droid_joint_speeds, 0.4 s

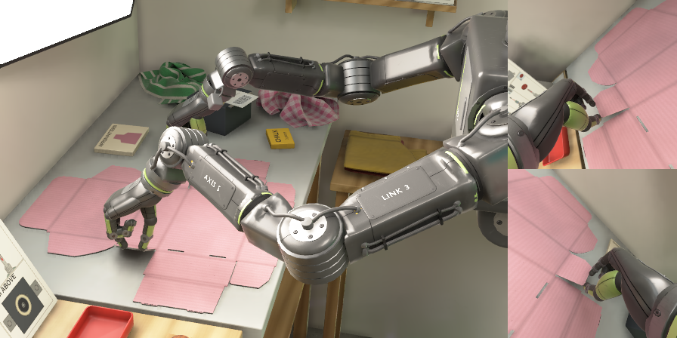R joints 55 25 -47 79 31 -79 34, 626 -175 52, -5 -5 -100, 100 2 -5, 7, tips 16 32 124, 15 64 126, 7 44 74, -10 40 66, -21 39 60. L joints 64 29 -63 77 41 -73 42, 631 174 54, -5 4 -100, -100 1 5, 9, tips 15 -31 125, 15 -65 126, 7 -44 75, -10 -40 66, -22 -40 59. Torso joints 383. Base. Camera 231 1291 856, 15 -86 -48, -98 -19 3

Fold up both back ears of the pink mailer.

[-0.12, 0.10, 0.03, -0.05, 0.01, 0.18, -0.08, 0.93, 0.000, 0.000, 0.000, -0.001, -0.001, -0.003, 0.000, 0.000, 0.000, 0.000, 0.000, 0.000, 0.000, 0.000, 0.000, -0.12, 0.10, 0.01, -0.04, -0.01, 0.17, -0.08, 0.94, 0.000, 0.000, 0.000, 0.000, 0.003, 0.000, 0.000, 0.000, 0.000, 0.000, 0.000, 0.000, 0.000, 0.000, 0.000, -0.002, 0.000, 0.000, 0.000]
